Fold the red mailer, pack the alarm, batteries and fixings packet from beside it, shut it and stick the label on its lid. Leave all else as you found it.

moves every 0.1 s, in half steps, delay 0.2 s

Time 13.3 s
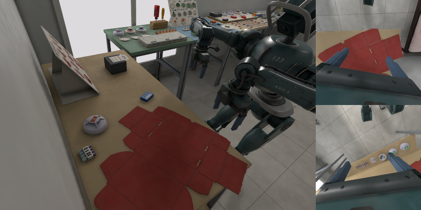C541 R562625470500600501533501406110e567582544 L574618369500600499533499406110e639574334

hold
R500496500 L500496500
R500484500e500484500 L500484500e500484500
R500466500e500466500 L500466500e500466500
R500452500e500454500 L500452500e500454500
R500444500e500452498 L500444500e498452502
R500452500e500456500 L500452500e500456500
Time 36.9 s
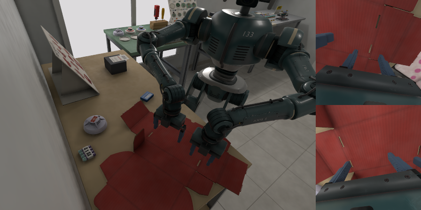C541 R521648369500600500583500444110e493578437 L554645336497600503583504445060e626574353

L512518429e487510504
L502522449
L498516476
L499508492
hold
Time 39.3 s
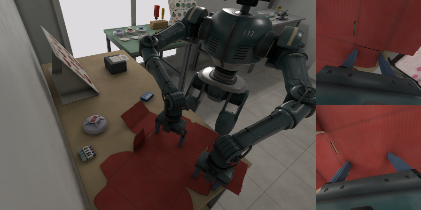C541 R522654369499600499583500444110e494580436 L555655322496600502583504444062e619581355

L485482507
L485476509
L481470509
L476462514
L470458517
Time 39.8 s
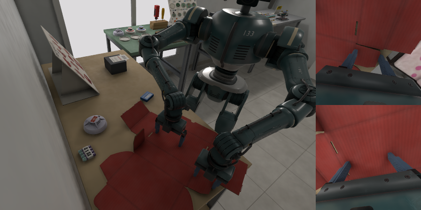C541 R522654369499600499583500444110e494580436 L555652322497600502583503444062e620579355

L462458525e484470503
L452462530e473472507
L441472538
L434484543507500507500
L431504546513500514500
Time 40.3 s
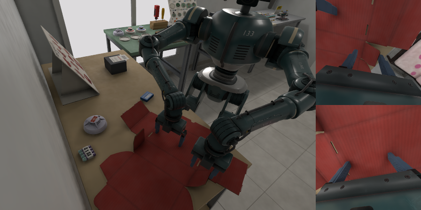C541 R522654369499600499583500444110e494580436 L547639327497600502583504444061e615571356

L436524543516500522500
L447544535518500525500
L460562527518500523500
L470570517515500520500
L476556512511500514500
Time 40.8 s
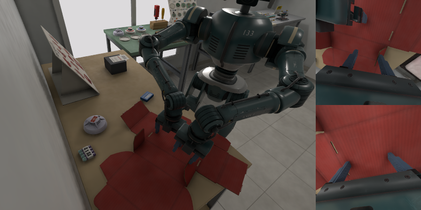C541 R522654369499600499583500444110e494580436 L532641338482598511581521445060e610578359

L487536504
L496514499500500500500
L515486483492500489500
L538470473486500478500
L566464485484500476500e542452473
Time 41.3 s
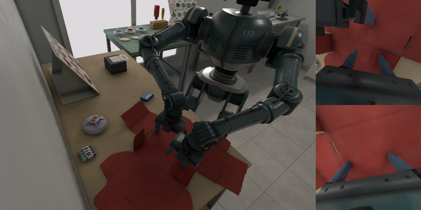C541 R522654369499600499583500444110e494580436 L528650340475596516579529446060e609582360

L588470504486500478500e569450464
L602480505491500483500e587462465
L603490495494500489500e591476473
L602502481497500492500e588484479
L601512471e587492485
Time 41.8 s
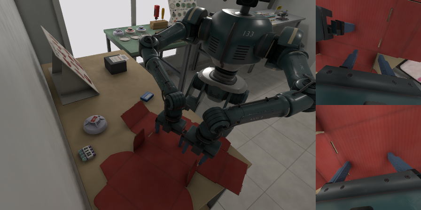C541 R522654369499600499583500444110e494580436 L546642339492600505582510444060e621573354

L600516465
L600516465
L598522465502500498500
L592530468
L570544472500500498500
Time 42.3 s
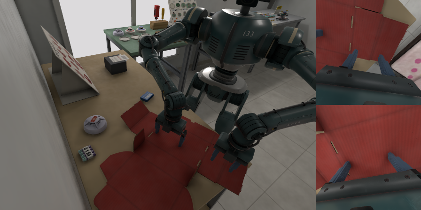C541 R522654369499600499583500444110e494580436 L573643333494600503583506444060e645571351

L545554478e527516506
L520550488e504510501
L503536495e496510501
L488520504e488508498
L483508507
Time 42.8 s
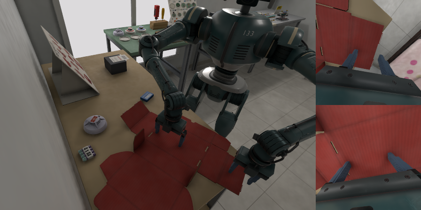C541 R522654369499600499583500444110e494580436 L589653327495600503583505444060e657575352

L480504512
L479502510
L485500507
L487496506
L489488506
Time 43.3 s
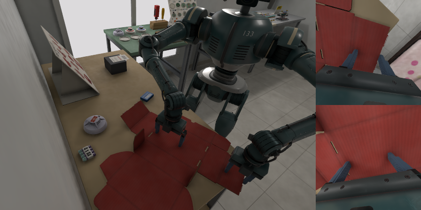C541 R522654369499600499583500444110e494580436 L586655329496600502583504444062e654576352

L489482506
L487478506
L485474507
L480468512
L474464514
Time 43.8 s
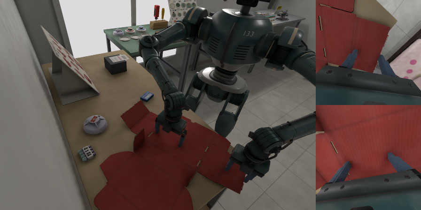C541 R522654369499600499583500444110e494580436 L586651329497600502583504444062e654574352

L469462519
L462460525
L452464530
L445472536e465486496
L440482538e459488497
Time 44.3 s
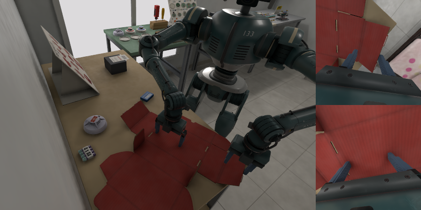C541 R522654369499600499583500444110e494580436 L580640333497600502583504444061e651570351

L440488538e451492498
L458476525e467488499
L485464517
L524484533
L555520560502500500500
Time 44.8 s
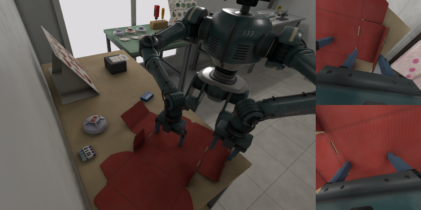C541 R522654369499600499583500444110e494580436 L568634342496600502583505444061e643566351

L569544574
L567552572
L552562558e544520507
L536568543e521520505
L518562521
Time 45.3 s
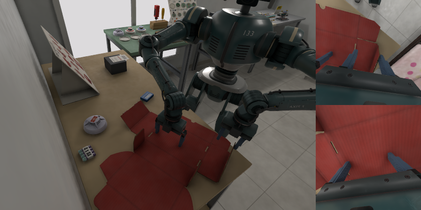C541 R522654369499600499583500444110e494580436 L582640358495600502583505444061e658569352

L508550509
L502530502
hold
hold
hold
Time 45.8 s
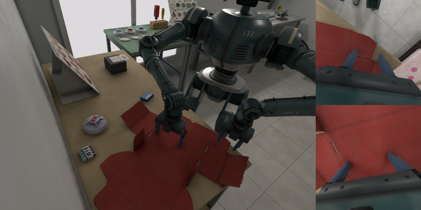C541 R522654369499600499583500444110e494580436 L586652363495600503583505444060e659573352

hold
hold
L497504494
L497504492
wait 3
L496508499
L492512499
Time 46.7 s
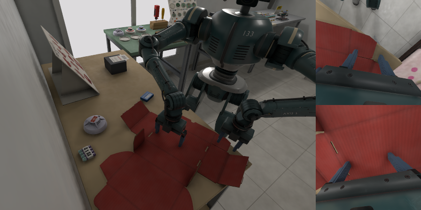C541 R522654369499600499583500444110e494580436 L586652362495600503583505444060e658573352

L492520501
L492522501
L488518504
L485508507
L478508512
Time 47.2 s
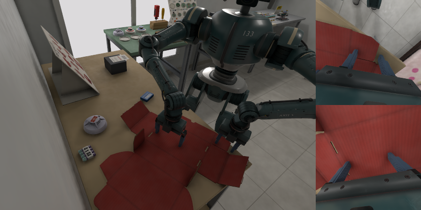C541 R522654369499600499583500444110e494580436 L584655363496600502583505444061e656575352

L478506512502502502500
L484504511
L487498506
L487492506
L489482506
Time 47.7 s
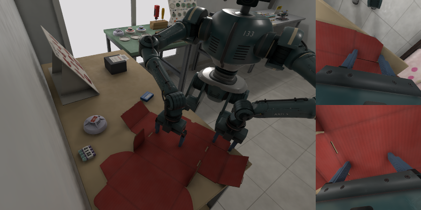C541 R522654369499600499583500444110e494580437 L582655364497600502583503444062e653576352

R502532502 L487474506
L483468509
L480462512
L472458515e483474497
L463458522e471474497
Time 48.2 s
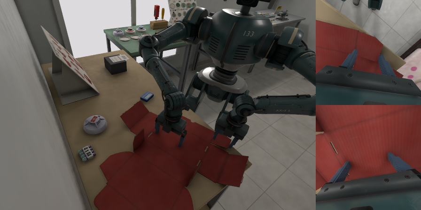C541 R522654369499600499583500444110e494580436 L581648365497600502583503444062e653573351

L452460530e465482496
L441468538508502509500
L434480543513502516500
L433500546518502525500
L437522545521502529500
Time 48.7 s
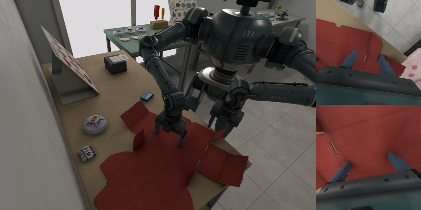C541 R522654369499600499583500444110e494580436 L570636372493600504582508444061e644568351

L447546537523500531500
L458564529525500528500
L468562517521500527500
L477550510516500524500e519540507
L488532504
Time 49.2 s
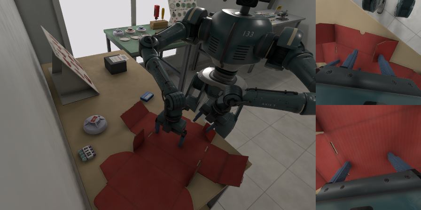C541 R522654369499600499583500444110e494580436 L557645381470593521577537447060e644579351

L500512498
L516486487494500491500
L536472474486500478500
L555466464479500471500
L561474463481500471500
